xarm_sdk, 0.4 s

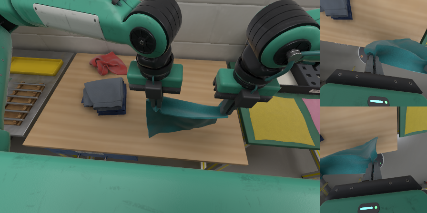R 347 -151 1100, 0 0 -100, -1 -100 0, 4. L 352 35 1103, 1 0 -100, -2 -100 0, 5. Base. Head 5 57. Camera 124 5 1439, 54 5 -84, 9 -100 0
right.set_servo_cartesian([346.9, -150.9, 1100.4, -180.0, -0.1, -0.8])
right.set_gripper_position(33)
left.set_servo_cartesian([351.5, 34.7, 1103.3, -179.8, -0.5, -0.9])
left.set_gripper_position(36)
base.move(0.0, 0.0, 0.0)
head.move(5.0, 57.0)

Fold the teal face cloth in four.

right.set_servo_cartesian([343.1, -150.9, 1100.0, -180.0, -0.1, -0.2])
right.set_gripper_position(0)
left.set_servo_cartesian([347.6, 34.7, 1102.1, -179.8, 0.1, -0.6])
left.set_gripper_position(0)
base.move(0.0, 0.1, 0.0)
